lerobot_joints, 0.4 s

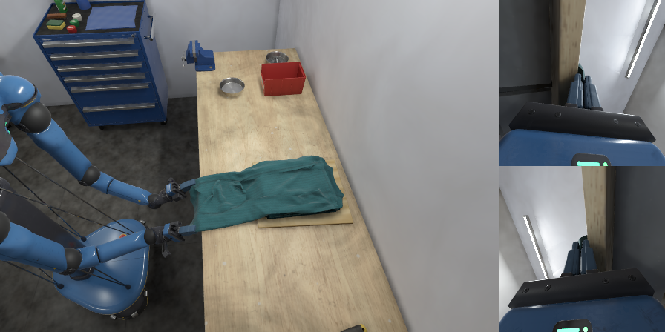R joints -21 1 76 -142 -49 48, 602 -126 877, 89 -16 43, 42 -7 -91, 6. L joints -22 2 74 -146 -47 53, 606 107 876, 90 9 43, -43 -4 90, 6. Torso joints 588. Base. Camera 738 -616 1991, 10 57 -81, 99 -14 3
{"right_j1.pos": -21.1, "right_j2.pos": 1.3, "right_j3.pos": 75.7, "right_j4.pos": -141.6, "right_j5.pos": -48.8, "right_j6.pos": 48.0, "right_grip.pos": 7, "left_j1.pos": -21.6, "left_j2.pos": 2.2, "left_j3.pos": 74.1, "left_j4.pos": -145.7, "left_j5.pos": -47.5, "left_j6.pos": 52.6, "left_grip.pos": 7, "t1.pos": 588.4, "forward.pos": 0.0, "left.pos": 0.0, "turn_left.pos": 0.0}

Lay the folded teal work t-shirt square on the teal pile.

{"right_j1.pos": -22.2, "right_j2.pos": -2.1, "right_j3.pos": 87.3, "right_j4.pos": -125.4, "right_j5.pos": -38.8, "right_j6.pos": 32.0, "right_grip.pos": 0, "left_j1.pos": -22.4, "left_j2.pos": -1.2, "left_j3.pos": 85.7, "left_j4.pos": -130.1, "left_j5.pos": -36.3, "left_j6.pos": 37.1, "left_grip.pos": 4, "t1.pos": 588.4, "forward.pos": 0.1, "left.pos": 0.0, "turn_left.pos": 0.0}
